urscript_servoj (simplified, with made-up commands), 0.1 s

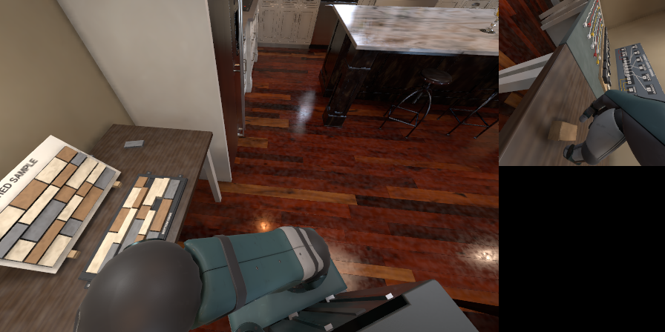R joints -93 38 119 -25 -47, 48 561 864, 42 34 -84, -62 78 0, 30, tips 15 16 125, 15 78 126, 6 43 74. Torso joints 629. Base. Camera 10 149 1573, 57 -20 -80, -33 -94 0
servoj([-1.6177, 0.6556, 2.0816, -0.4301, -0.8193])
rq_move(174)
set_thumb([0.015, 0.016, 0.125])
set_index([0.015, 0.078, 0.126])
set_middle([0.006, 0.043, 0.074])
set_torso([0.629])
set_base([0.000, 0.000, 0.0000])

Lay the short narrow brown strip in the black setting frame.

servoj([-1.6169, 0.6983, 2.0666, -0.4494, -0.8174])
rq_move(173)
set_thumb([0.015, 0.015, 0.125])
set_index([0.015, 0.079, 0.126])
set_middle([0.006, 0.044, 0.074])
set_base([0.000, 0.000, -0.0001])
